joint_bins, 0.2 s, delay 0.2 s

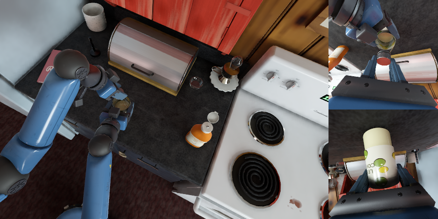R joints -26 34 70 -14 -41 15, 770 82 97, 87 25 -42, -27 96 0, 73. L joints -8 58 65 9 -100 -18, 769 78 205, 37 -21 -91, 50 87 0, 36. Torso joints 670. Camera 531 -156 756, 41 10 -90, 44 -89 10

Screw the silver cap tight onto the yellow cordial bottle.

128 128 128 128 128 128 173 130 132 120 135 127 109 142 128
